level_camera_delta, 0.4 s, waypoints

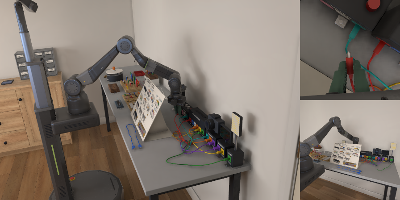R 132 733 1594, 8 99 10, 80 0 -60, 11. Base. Camera 1619, -3 37 93, 100 7 0

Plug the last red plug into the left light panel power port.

R476503577499525502490 B500500500
